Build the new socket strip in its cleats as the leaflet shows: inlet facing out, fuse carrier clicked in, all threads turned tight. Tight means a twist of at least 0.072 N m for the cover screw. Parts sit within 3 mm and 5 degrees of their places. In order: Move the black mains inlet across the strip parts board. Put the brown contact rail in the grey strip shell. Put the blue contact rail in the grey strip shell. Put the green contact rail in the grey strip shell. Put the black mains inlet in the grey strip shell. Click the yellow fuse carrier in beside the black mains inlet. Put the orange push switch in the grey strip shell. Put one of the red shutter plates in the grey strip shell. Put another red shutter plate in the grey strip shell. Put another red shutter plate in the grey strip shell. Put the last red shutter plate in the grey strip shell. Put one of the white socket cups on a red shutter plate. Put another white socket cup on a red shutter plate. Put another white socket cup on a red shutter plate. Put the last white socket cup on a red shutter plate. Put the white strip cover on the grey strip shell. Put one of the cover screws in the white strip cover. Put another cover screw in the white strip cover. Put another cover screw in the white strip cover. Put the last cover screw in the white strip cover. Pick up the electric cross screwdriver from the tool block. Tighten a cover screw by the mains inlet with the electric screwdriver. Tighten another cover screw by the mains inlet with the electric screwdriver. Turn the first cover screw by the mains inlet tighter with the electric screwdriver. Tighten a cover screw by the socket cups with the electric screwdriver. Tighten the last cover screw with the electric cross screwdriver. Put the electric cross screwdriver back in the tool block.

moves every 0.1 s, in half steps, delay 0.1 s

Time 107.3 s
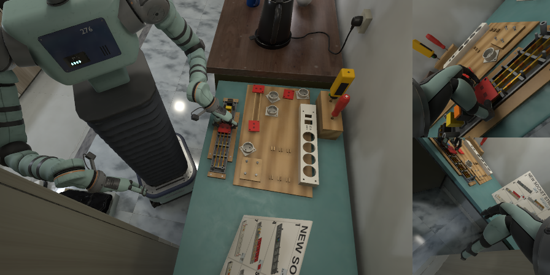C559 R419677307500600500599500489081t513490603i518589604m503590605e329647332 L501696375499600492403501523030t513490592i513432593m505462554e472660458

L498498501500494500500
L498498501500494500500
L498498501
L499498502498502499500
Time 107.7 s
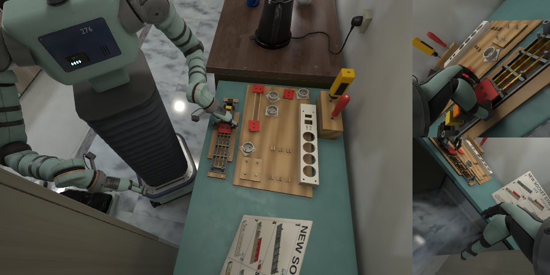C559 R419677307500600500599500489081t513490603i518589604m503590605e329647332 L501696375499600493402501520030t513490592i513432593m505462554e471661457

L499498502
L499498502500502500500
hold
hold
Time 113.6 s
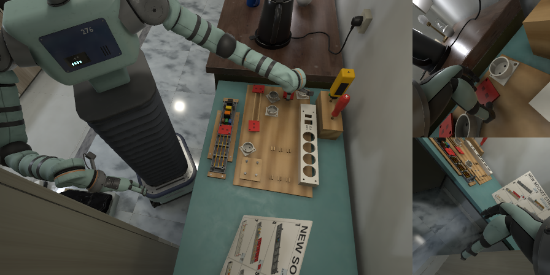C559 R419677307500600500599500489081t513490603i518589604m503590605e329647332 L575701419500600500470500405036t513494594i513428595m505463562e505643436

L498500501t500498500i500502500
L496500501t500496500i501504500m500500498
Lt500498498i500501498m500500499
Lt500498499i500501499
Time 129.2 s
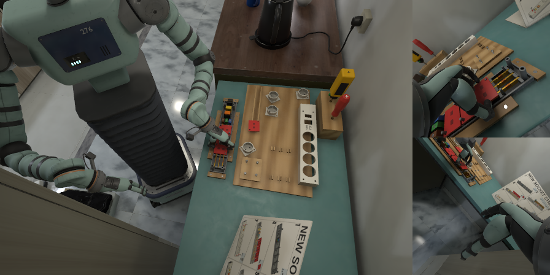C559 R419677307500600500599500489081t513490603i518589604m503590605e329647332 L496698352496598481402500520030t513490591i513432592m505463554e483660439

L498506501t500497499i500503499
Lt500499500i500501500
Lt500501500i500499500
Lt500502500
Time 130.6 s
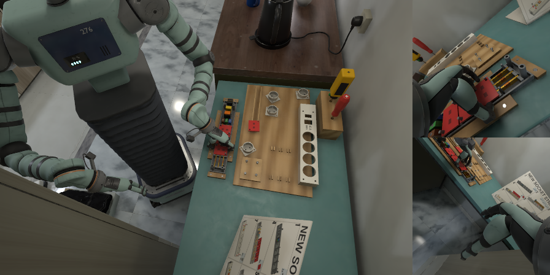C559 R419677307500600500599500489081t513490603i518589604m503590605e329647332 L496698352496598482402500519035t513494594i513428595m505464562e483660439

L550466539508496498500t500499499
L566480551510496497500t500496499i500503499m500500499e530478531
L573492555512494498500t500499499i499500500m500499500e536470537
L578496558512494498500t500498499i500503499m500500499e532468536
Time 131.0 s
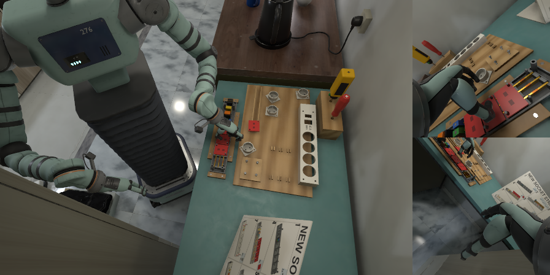C559 R419677307500600500599500489081t513490603i518589604m503590605e329647332 L506691359498599487402500517031t513491592i513430593m505464562e487657444

L578496558511494497500t500501498i500500498m500500501e530466537
L571498556511494497500t500499500i500501500m500501500e529468533
L563496550510496497500t500496499i500503499m500500498
L546500536508496498500t500501500i500499500m500499500
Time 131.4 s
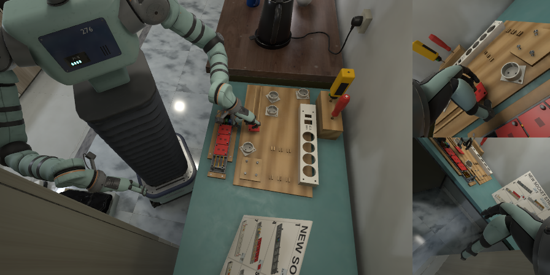C559 R419677307500600500599500489081t513490603i518589604m503590605e329647332 L524692372499600496401500513030t513490591i513432592m505464562e494650452

L530504524i500498499m500500501
L514508512504498499500
L504508505
L499504502
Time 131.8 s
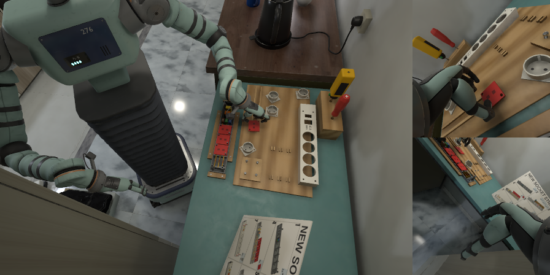C559 R419677307500600500599500489081t513490603i518589604m503590605e329647332 L532693378500600500401500511030t513490591i513431591m505464562e496647455

L498502501
hold
hold
hold
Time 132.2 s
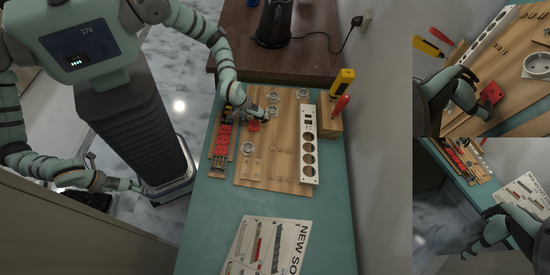C559 R419677307500600500599500489081t513490603i518589604m503590605e329647332 L532694378500600500401500511031t513491591i513431591m505464562e496647455

L496508501
L496518501
L497520503
L496518501
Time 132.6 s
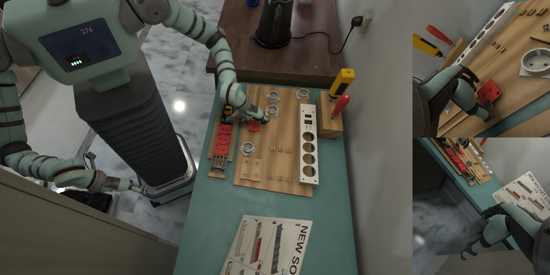C559 R419677307500600500599500489081t513490603i518589604m503590605e329647332 L532697378500600500401500511031t513491591i513431591m505464562e496648454

L498510501
L498504501t500498499i500503500
L498502501t500499500i500501500
L498502501t500497500i501504500m500500498
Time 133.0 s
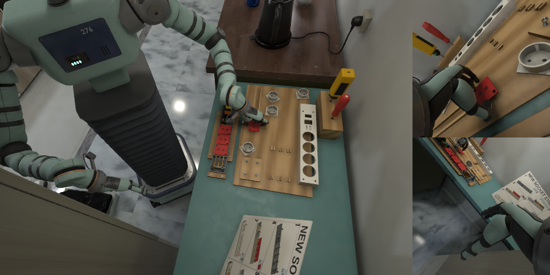C559 R419677307500600500599500489081t513490603i518589604m503590605e329647332 L532700378500600500401500511029t513490591i513432591m505464562e495648454

Lt500499500i500501500m500499500
Lt500496499i500503499m500500499
Li500503500m500500501
Lt500499500i500501500
Lt500498500i500503500m500500499
Lt500497500m500500497
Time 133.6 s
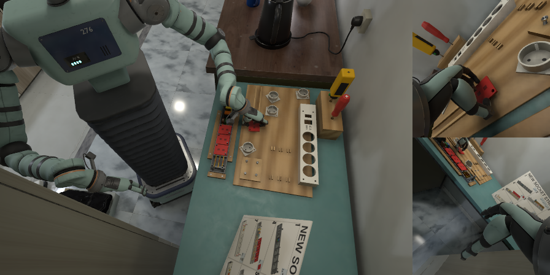C559 R419677307500600500599500489081t513490603i518589604m503590605e329647332 L532701378500600500401500511025t513487590i513434591m505464562e495649454

Li501504499
Lt501496499m500500497
Lm500500497
hold
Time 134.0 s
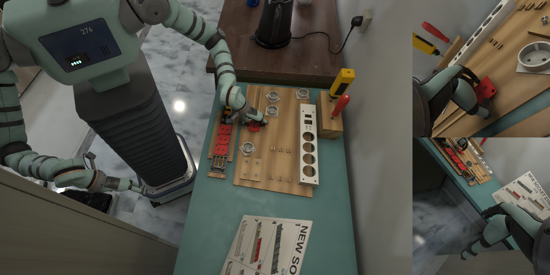C559 R419677307500600500599500489081t513490603i518589604m503590605e329647332 L532701378500600500401500511025t513487590i514435591m505463558e495649454

Lm500500497
L498494501
L496476499498504501500e508490506
L490460495498510501500e513482509
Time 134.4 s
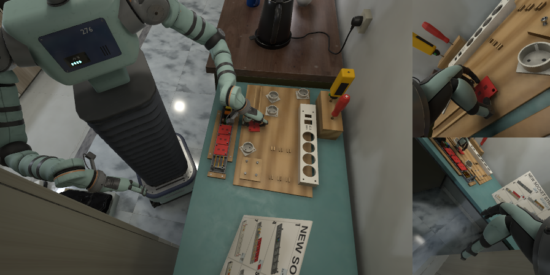C559 R419677307500600500599500489081t513490603i518589604m503590605e329647332 L531700378500600500401500511025t514486590i514434591m505463555e495649454

L475458478498530501500e519476509
L459464462498550501500e528470508
L451478454496560501500e530468503
L448490451496562501500e529468498
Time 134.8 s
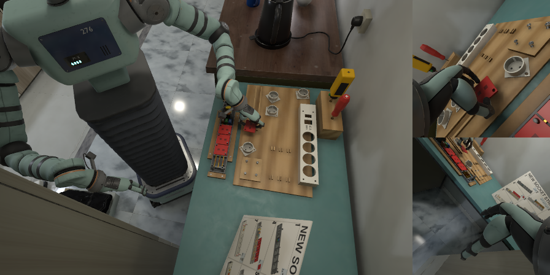C559 R419677307500600500599500489081t513490603i518589604m503590605e329647332 L525692372500600499407500538025t514486590i514434591m505463555e499643456

L449496451497564503500
L449496451495564504500
L448496451495564504500
L448496451497564505500
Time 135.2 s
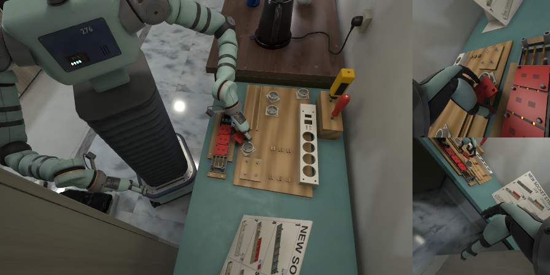C559 R419677307500600500599500489081t513490603i518589604m503590605e329647332 L514692361497600497435501576025t514486590i514434591m505463555e505637454

L449496451497564505500
L449496451497564505500
L449496449497564505500
L451498450499562504500
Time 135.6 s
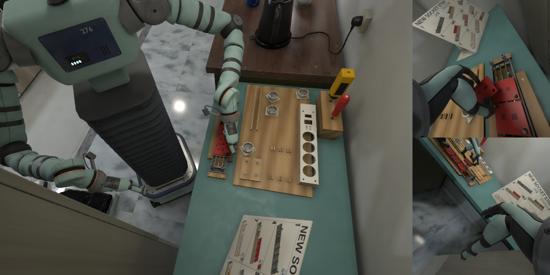C559 R419677307500600500599500489081t513490603i518589604m503590605e329647332 L503692350493600498479500598025t514486590i514434591m505463555e512631446

L455498455499556504500
L464500463499546504500
L477506478499530502500t499497500i500505499m500499499
L487510491501514502500
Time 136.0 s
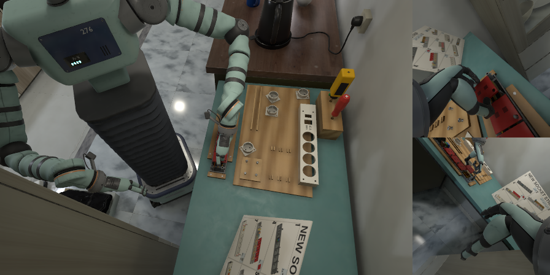C559 R419677307500600500599500489081t513490603i518589604m503590605e329647332 L495693340490600501517501599025t514486590i514434591m505463555e516628433

L494506500
L498502501
hold
L498498501
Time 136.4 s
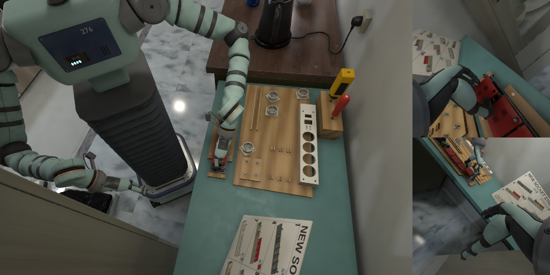C559 R419677307500600500599500489081t513490603i518589604m503590605e329647332 L494695340490599502521500598026t513487591i513435591m505462554e515628430

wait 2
L496502501499500498500
L494504502499500496500
L494504502499502498500
L496502501500504500500
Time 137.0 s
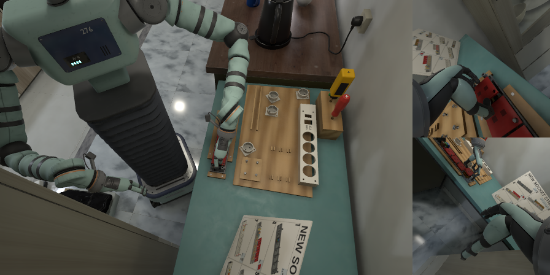C559 R419677307500600500599500489081t513490603i518589604m503590605e329647332 L493696340491600502520500598026t513487591i513435591m505462554e515629430

L498500501
L498498501499498498500
L498498501500494500500
L498498501500494500500
